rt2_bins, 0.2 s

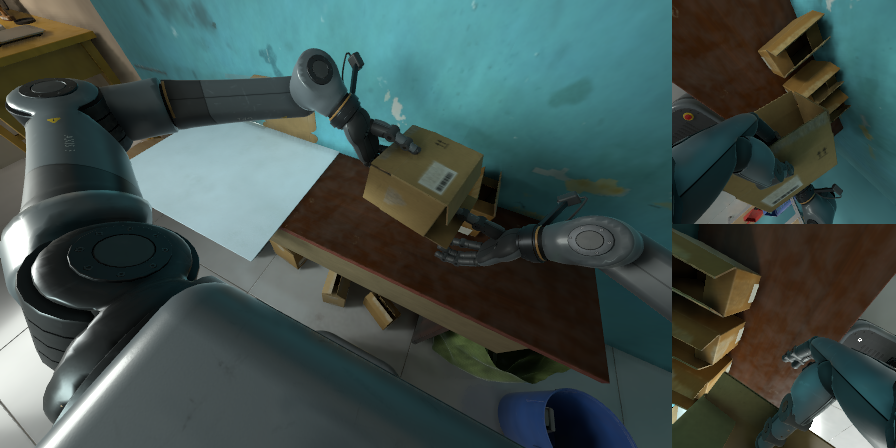R 479 -78 712, 22 95 -23, -5 -22 -97, 96, tips 17 -13 122, 29 105 124, 6 107 125, -18 107 121. L 508 61 855, 2 -100 -2, -13 -2 99, 0, tips 17 -41 123, 24 -54 124, 6 -53 125, -13 -51 121. Camera 114 32 1138, 51 25 -82, 44 -90 0

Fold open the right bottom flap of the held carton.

0 129 136 134 138 125 128 0 128 128 128 128 128 128 128 128 128 128 128 128 128 128 128 128 128 128 255 128 128 128 128 128 128 128 128 128 128 128 128
